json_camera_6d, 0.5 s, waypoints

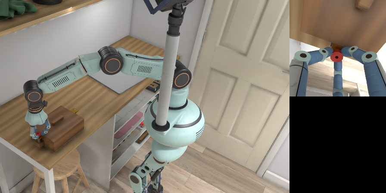R -504 175 1348, -14 78 60, 76 47 -44, 19, tips 0 -19 146, 14 8 146, -14 9 145. Base. Camera 1115, 13 -79 -60
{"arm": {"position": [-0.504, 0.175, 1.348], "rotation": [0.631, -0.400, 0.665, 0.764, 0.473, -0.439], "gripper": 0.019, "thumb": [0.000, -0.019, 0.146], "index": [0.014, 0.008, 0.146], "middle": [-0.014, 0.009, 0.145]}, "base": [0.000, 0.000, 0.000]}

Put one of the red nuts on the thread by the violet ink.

{"arm": {"position": [-0.505, 0.178, 1.347], "rotation": [0.965, 0.243, -0.098, -0.225, 0.577, -0.785], "gripper": 0.005, "thumb": [0.000, -0.006, 0.140], "index": [-0.002, -0.001, 0.136], "middle": [0.003, -0.002, 0.135]}, "base": [0.000, 0.000, 0.000]}
